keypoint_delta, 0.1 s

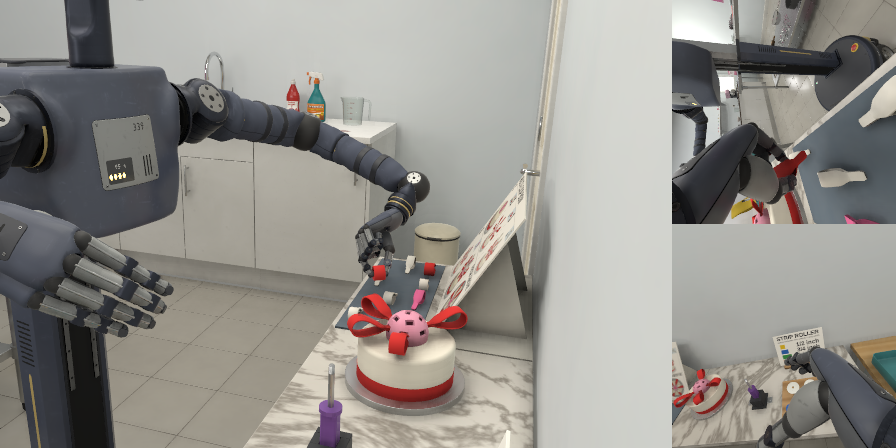R -205 224 546, 44 64 63, 82 0 -57, 96, tips 15 -12 123, 21 106 124, 4 106 125, -13 107 122, -28 104 102. L 99 465 1205, 10 70 -70, 99 -5 9, 5, tips 15 -32 124, 15 -60 126, 6 -45 64, -10 -42 57, -22 -41 52. Base. Camera 545, 1 29 96, 100 -2 0

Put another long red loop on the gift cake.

R500500500t500500500i500500500m500500500r500500500 L490507487527479490539475482t501493498i501507498m500501500r500500500l501500500 B500500500
